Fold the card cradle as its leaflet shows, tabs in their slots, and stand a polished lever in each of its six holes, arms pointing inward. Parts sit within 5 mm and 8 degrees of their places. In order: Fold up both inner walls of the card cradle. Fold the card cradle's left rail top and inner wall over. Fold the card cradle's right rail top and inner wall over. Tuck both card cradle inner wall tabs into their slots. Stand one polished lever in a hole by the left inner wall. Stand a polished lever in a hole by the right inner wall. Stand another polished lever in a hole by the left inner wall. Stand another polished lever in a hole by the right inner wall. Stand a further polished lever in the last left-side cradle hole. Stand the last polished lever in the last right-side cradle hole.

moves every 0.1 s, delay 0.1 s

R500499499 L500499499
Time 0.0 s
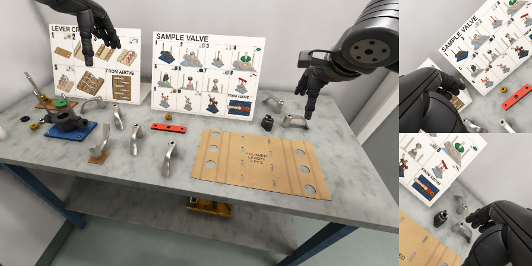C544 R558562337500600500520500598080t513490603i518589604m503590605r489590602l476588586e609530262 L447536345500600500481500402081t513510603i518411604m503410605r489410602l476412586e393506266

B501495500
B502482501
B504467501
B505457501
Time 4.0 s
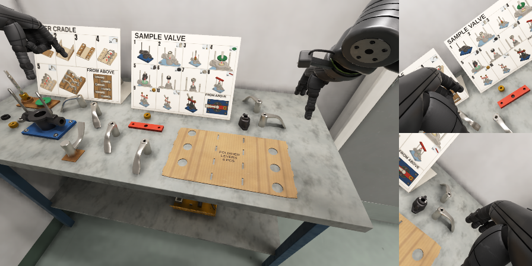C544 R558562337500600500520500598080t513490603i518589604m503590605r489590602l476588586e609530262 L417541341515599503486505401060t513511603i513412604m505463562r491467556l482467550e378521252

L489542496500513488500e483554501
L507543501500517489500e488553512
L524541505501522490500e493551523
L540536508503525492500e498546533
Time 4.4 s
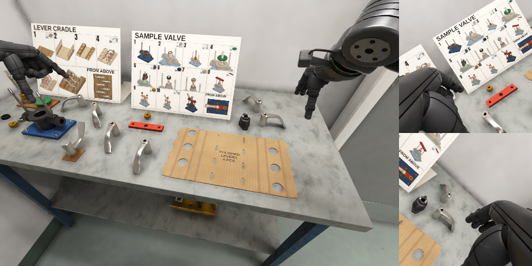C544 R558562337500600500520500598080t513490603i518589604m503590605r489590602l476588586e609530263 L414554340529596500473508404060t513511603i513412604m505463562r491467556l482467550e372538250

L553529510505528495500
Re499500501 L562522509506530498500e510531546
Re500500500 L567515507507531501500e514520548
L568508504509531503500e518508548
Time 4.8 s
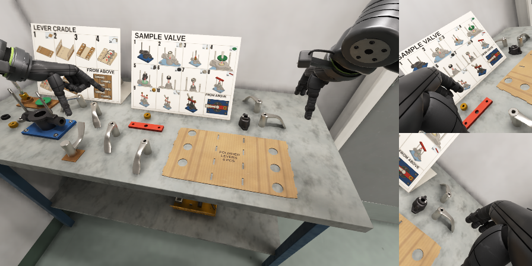C544 R558562337500600500520500598080t513490603i518589604m503590605r489590602l476588586e609530262 L430564343533594495445515418060t513511603i513412604m505463562r491467556l482467550e373552261

Re499498501 L566502501510530506500e520497546
Re499499501 L561499499510528508500e521489541
L554497497510525510500e520483535
L546496495510522510500e520480531
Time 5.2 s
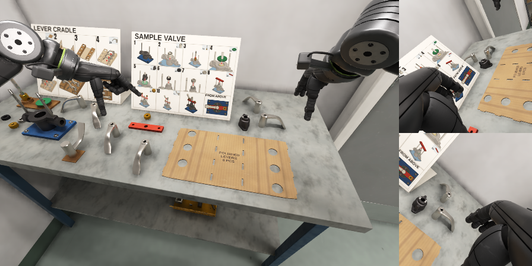C544 R558562337500600500520500598080t513490603i518589604m503590605r489590602l476588586e609530262 L450566344525597494421517442060t513511603i513412604m505463562r491467556l482467550e378553276

L537496495509519510500e518479525
L528496495508516510500e515478518
L521497495506512509500e513480514
L515497496505509507500e510485510
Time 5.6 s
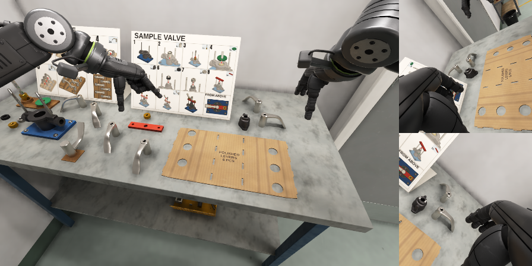C544 R558562337500600500520500598080t513490603i518589604m503590605r489590602l476588586e609530262 L461565343513599500409512461060t513511603i513412604m505463562r491467556l482467550e384546284

L509498497e506491506
L505499498502503502500e504495504
hold
hold
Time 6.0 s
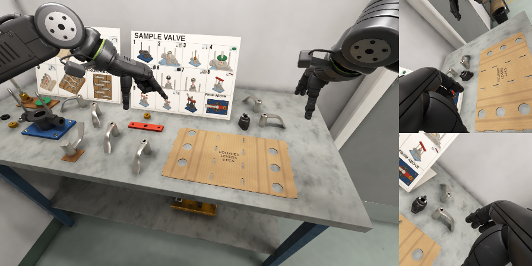C544 R558562337500600500520500598080t513490603i518589604m503590605r489590602l476588586e609530262 L464564342508600502406509468060t513511603i513412604m505463562r491467556l482467550e386542287

hold
hold
hold
L500499498
L500498498
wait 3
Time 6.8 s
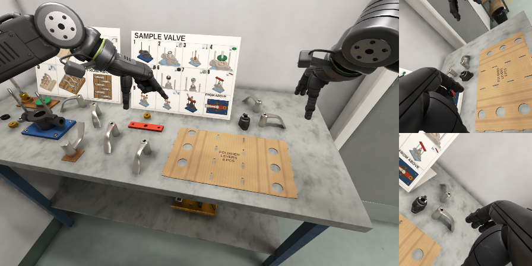C544 R558562337500600500520500598080t513490603i518589604m503590605r489590602l476588586e609530262 L464564342508600503406509468060t513511603i513412604m505463562r491467556l482467550e386542287

hold
Ri499500500m500496500r500499500
Ri498500500m500476497r500485501l500495502
Ri496500500m501455480r500459492l503472506
Ri496500500m501456466r502448467l506450491
Rm501475463r502465458l505453466
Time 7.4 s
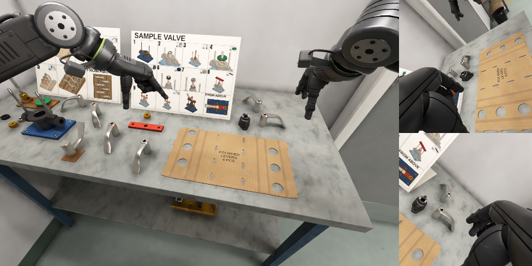C544 R558562337500600500520500598073t513490603i515589604m504562600r489570602l477577590e609530262 L464564342508600503406509468060t513511603i513412604m505463562r491467556l482467550e386542286

Rr501487465l502475462
Rm501498491r501499484l501497475
Rm500499497l500502493
R500500499500499500500t500502501i500498501m500500499r500500498l501501497 L501500498t500498501i500502501
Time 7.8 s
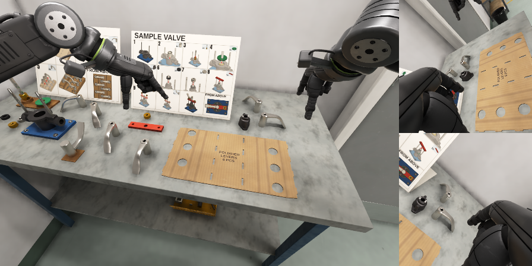C544 R558562337500600500520500598060t513489603i513588604m505537564r491534558l482532553e609530262 L464564342508600503406509468060t513511603i513412604m505463562r491467556l482467550e386542287

R501503498501493500500t500507501i500493499e504502496 L503505499500503500500t500493501i500507499
R502508498502486501500t500510498i500488493e508503490 L506512501500505500500t500490498i500512493
R504512497502480501500t500512494i500487488l500500499e512507486 L509517502500508499500t500488494i500513488
R504513497502477501500t500508494i500489488 L511519502500509499500i500511488
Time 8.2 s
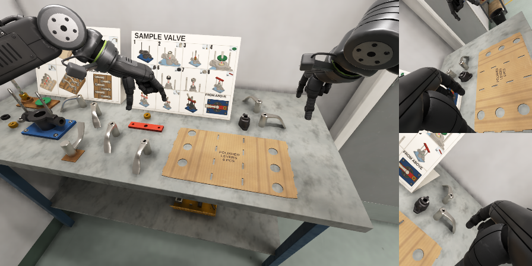C544 R558563337500600500514500599050t512495604i513578603m505537563r491534556l482533551e610530261 L465566342508600502405509470050t512505604i513422603m505463562r491467556l482467550e387543287

R504513497502476501500i500497494 L511519503501509499500i500503494
R503514498502475502500i500498497 L511520503501509499500i500502497
R503514498502475502500t499496489i500499499 L510520503501509499500t499504489i500501499
R504514498503475502500t499501488 L510520503500509499500t499500488
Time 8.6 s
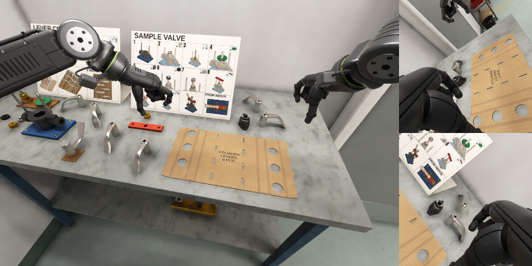C544 R559567336499600502487498599033t513507604i513569592m505537563r491534556l482533550e614534257 L468572344510600502403510480033t514492604i513431592m505463562r491467556l482467550e388544290

R504514498503476502500 L510520503500509499500
R504514498503476501500t500504495 L510520502500509499500t500496495
R504514498502476501500t500503499i500498500 L509520501501509499500t500497499i500502500
R503514497502475501500t501505500i501494499m500500498r500500499l500500499 L507521501501508499500t500495500i501506499m500500499r500499499l500500499
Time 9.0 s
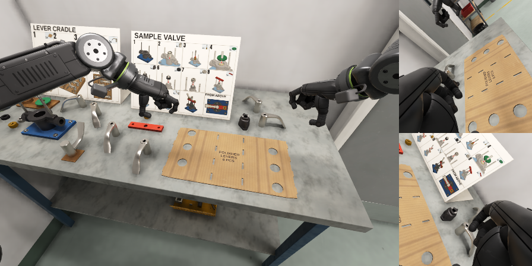C544 R560572336496600504461495592031t513508592i513568591m505537563r491534556l482533550e617540254 L472579345511599501401511490031t513492592i513432591m505463562r491467556l482467550e391547293

R503513497502475502500t500501500i500500501m501500500r501500500l501500500 L506520501501508499500t500499500i500501500m501500500r500499500
R503513497502475502500t500500499i500502501m500500501 L505520500500508499500t500500499i500498501m500500501
R503514498503476502500m500500501r500500501l500500501 L504519499500507500500m500500501e507504507
R503514498503475501500 L503518499500507500500i500498500
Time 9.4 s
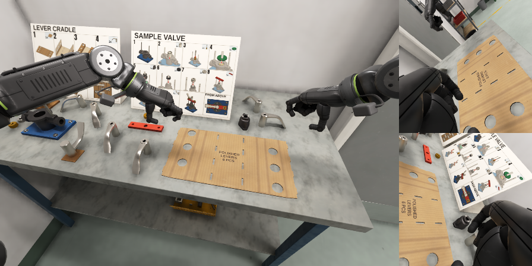C544 R561577335493600505437492577027t513511591i513566592m506537562r492534555l483533550e618545253 L474586345512599500401512499027t513489591i513434591m505463562r491466555l482467550e393550296

R503514498503475501500 L502518499500506500500
R502514498502475501500 L501519498500506500500
R502516498502476501500 L501519498500506500500
R502519497502476501500 L500519497500507500500
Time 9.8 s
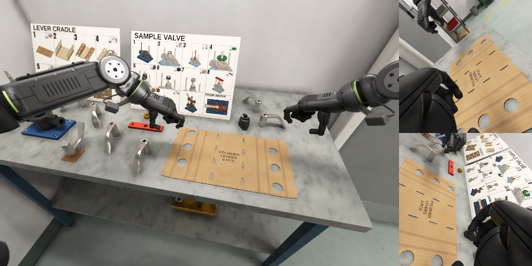C544 R562581335491599505418489557028t513511591i513567592m505537563r492534556l482533551e618550255 L475592345512599499401512506029t513489591i513432591m505463563r491466556l482467550e394552297

R502528497502478501500 L500518497500507500500
R501538496501480501500e494518511 L500518497500506500500
R501546495500482500500e494518510 L500518498500506500500
R500548495500483500500 L500518498501506500500
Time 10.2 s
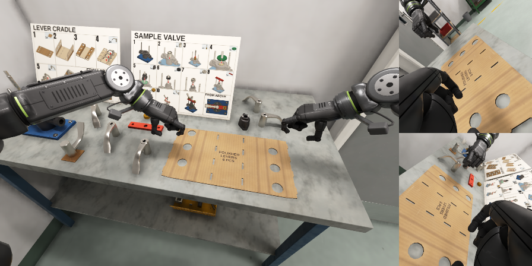C544 R562590334488599504407488535028t513511591i513567592m505537563r492534556l482533551e616555258 L475598345512599498402512514029t513489591i513432591m505463563r491466556l482467550e396554298

R499537496500488500500 L500513498
R499521497500493500500 L499507498
L499503498500501500500
hold
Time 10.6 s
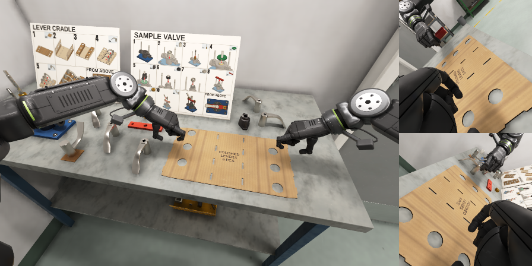C544 R562602333488599502403487520028t513511591i513567592m505537563r492534556l482533551e615560260 L475602344512599498403512519029t513489591i513432591m505463563r491466556l482467550e396556299

hold
R500500499
R500501500 L501500500
R502508501 L503508501
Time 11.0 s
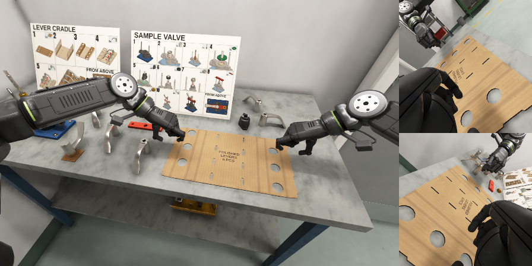C544 R562603333488599502403488519028t513511591i513567592m505537563r492534556l482533551e615560260 L475603344512599498403512519029t513489591i513432591m505463563r491466556l482467550e396557299

R503517503 L505517502
R504525504 L507524503e509506507
R504528505 L507527503e510509507
R503526503 L506526502e508510505
